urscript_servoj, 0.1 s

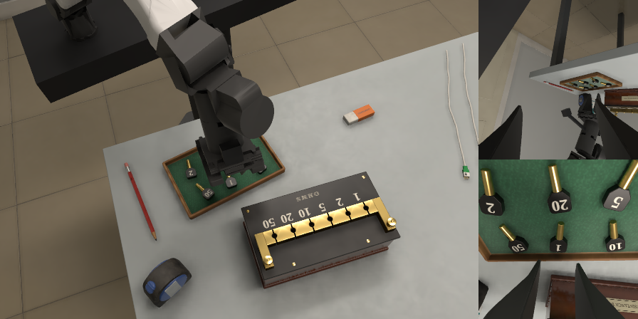R joints 15 43 75 40 100 23, 543 -180 48, 40 -7 -92, 17 99 0, 36. L joints 42 -41 150 20 74 4, 214 92 154, 37 -71 -60, 77 59 -22, 75. Camera 848 -293 648, -46 20 -87, 48 88 -5
servoj([0.2678, 0.7538, 1.3046, 0.7051, 1.7420, 0.4041]) # right
rq_move(133) # right
servoj([0.7409, -0.7206, 2.6156, 0.3545, 1.2937, 0.0645]) # left
rq_move(0) # left

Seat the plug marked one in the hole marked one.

servoj([0.2678, 0.7810, 1.3216, 0.6643, 1.7418, 0.4006]) # right
rq_move(150) # right
